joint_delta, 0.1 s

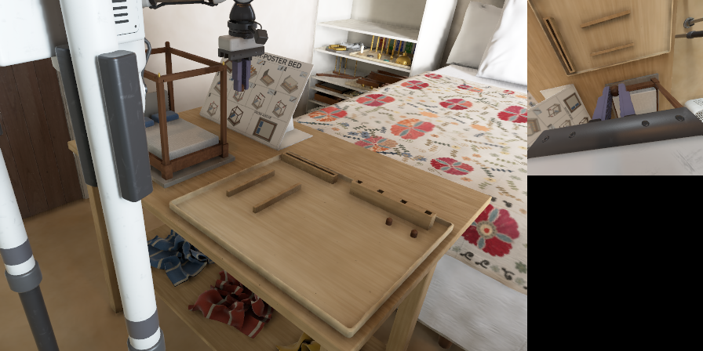R joints -62 104 77 117 72 95 47, 654 3 281, 1 0 -100, -97 26 -1, 14. Torso joints 665. Base. Camera -175 -510 571, 77 40 -49, 49 -87 5

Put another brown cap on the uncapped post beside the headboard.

R429505458480477542577493
